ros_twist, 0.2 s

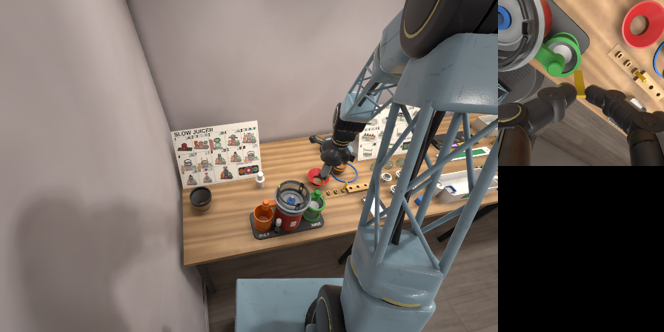R 574 -107 286, 4 -3 -100, 78 -63 5, 7, tips 0 -17 175, 30 95 176, 0 14 178, -30 98 175. Base. Camera 18 203 984, 65 -1 -76, -1 -100 0

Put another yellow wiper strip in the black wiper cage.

twist: {linear: {x: -0.123, y: 0.138, z: 0.109}, angular: {x: -0.01, y: 0.00, z: -1.07}}
gripper: {position: 0.000}
thumb: {thumb_x: 0.000, thumb_y: 0.000, thumb_z: 0.000}
index: {index_x: 0.000, index_y: 0.000, index_z: 0.000}
middle: {middle_x: 0.000, middle_y: 0.000, middle_z: 0.000}
ring: {ring_x: 0.000, ring_y: 0.000, ring_z: 0.000}
cmd_vel: {linear: {x: 0.000, y: 0.000}, angular: {z: 0.00}}
